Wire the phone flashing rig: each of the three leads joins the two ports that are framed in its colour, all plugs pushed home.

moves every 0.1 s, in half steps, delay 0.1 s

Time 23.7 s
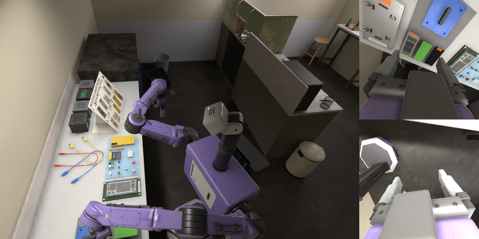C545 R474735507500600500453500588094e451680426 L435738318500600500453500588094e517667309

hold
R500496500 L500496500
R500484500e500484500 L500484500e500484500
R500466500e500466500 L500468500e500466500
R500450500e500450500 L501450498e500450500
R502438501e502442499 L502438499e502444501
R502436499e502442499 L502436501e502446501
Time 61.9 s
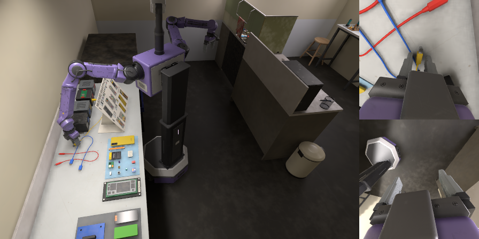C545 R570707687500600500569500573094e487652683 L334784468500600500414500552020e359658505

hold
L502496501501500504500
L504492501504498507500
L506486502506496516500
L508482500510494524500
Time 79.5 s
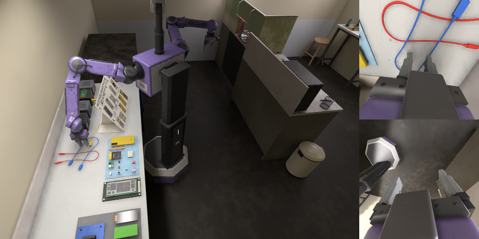C545 R570707687500600500569500573094e487652683 L351775457500600502400500495032e359655510

L447496387504526499500e509562432
L451502395504526499500
L457506409504522501500
L469508433502516501500
L479508457501510502500
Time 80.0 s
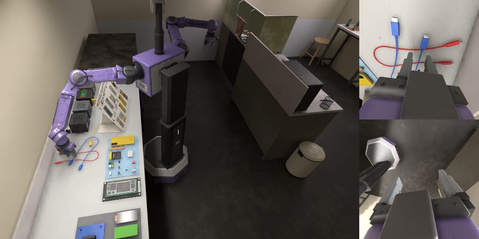C545 R570707687500600500569500573094e487652683 L340775435501600505401501513032e361667496

L488506478499506502500
hold
hold
hold
hold
L500508500
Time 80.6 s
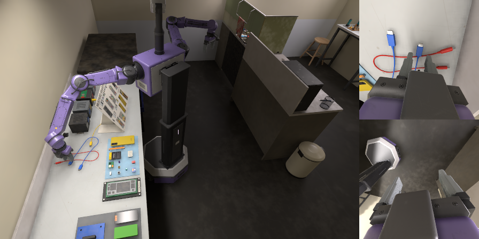C545 R570707687500600500569500573094e487652683 L338776431501600505401500517032e363672491

L500518500
L500532500
L500542500
L500540500
L500530500
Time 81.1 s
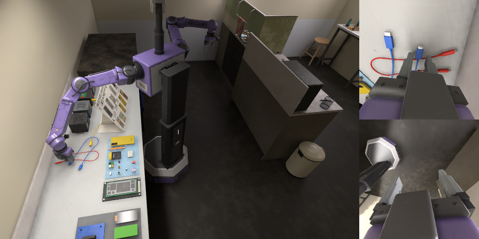C545 R570707687500600500569500573094e487652683 L338781431501600505401500517032e364674489

L500516500
hold
hold
hold
hold
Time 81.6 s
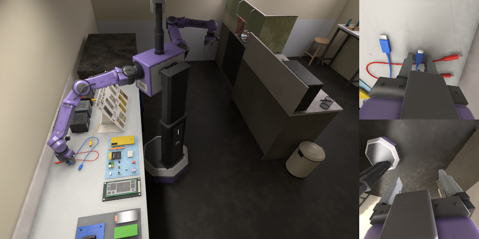C545 R570707687500600500569500573094e487652683 L338785431501600505401500517032e366677487

hold
L500500500500500500468
hold
hold
L500498500
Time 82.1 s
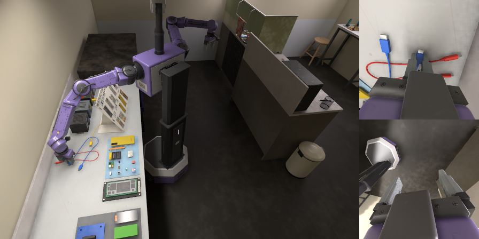C545 R570707687500600500569500573094e487652683 L338785431501600505401500517016e366677487

L500488500
L501472502
L499450510
L500432515498500499500
L500434516
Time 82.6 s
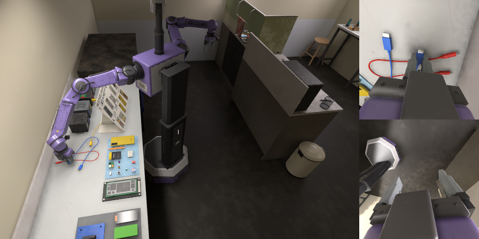C545 R570707687500600500569500573094e487652683 L338781431501600505401500517016e364674489

L500448515
L502472509500500500500
hold
hold
L500500500
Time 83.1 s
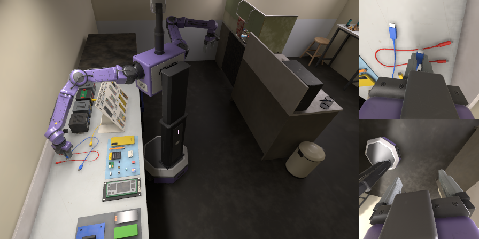C545 R570707687500600500569500573094e487652683 L338771434501600504401500517016e361667495

hold
hold
hold
L499496510
L499488525
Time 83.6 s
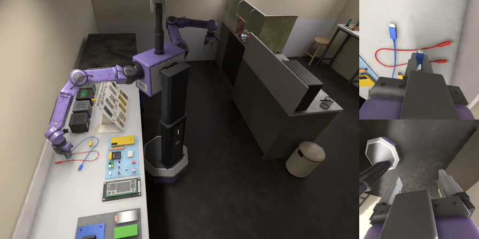C545 R570707687500600500569500573094e487652683 L338771434501600504401500517016e361667495

L500476552
L503464578
L502452602500498500500
L502446617e492428604
L503442623
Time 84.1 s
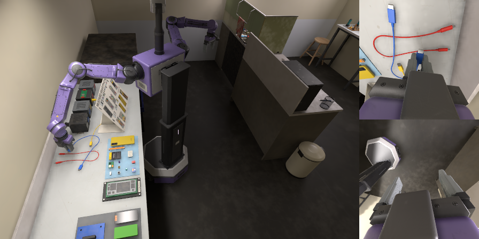C545 R570707687500600500569500573094e487652683 L338766446500600504401500517016e359658506

L504444626501498498500
L503444628
L503444628
L503444628
L503448628500502500500e546450609
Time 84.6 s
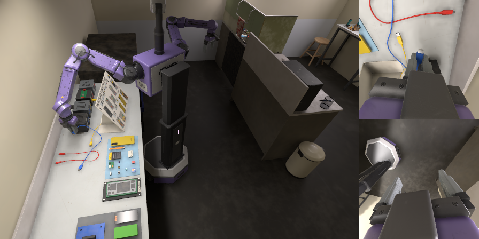C545 R570707687500600500569500573094e487652683 L339753473500600503401500515016e362643529

L509460623500508500500e548460603
L514480618501516498500
L521506604501528498500
L526530591501538498500
L530544579500544500500
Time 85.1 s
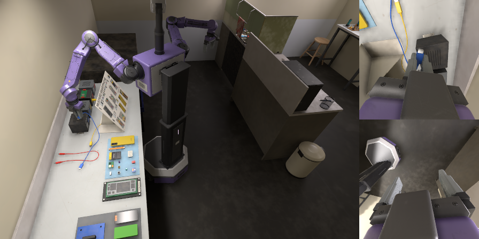C545 R571707687500600500569500573094e487652683 L341746499501600503403500523016e371634550

L529550573500548500500e510502524
L530550571500548500500e507504521
L530552569500548500500e501508517
L524552569500548500500e498510514
L517552565499548502500e495514511
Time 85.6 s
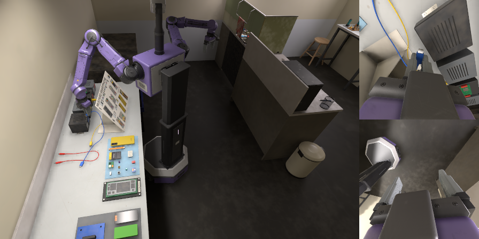C545 R570707687500600500569500573094e487652683 L347757515502600502417500555016e374634555

L507550562499548502500
L500546558500546500500
L494542557500546500500
L493536554502548501500
L489532553501548502500e495520517
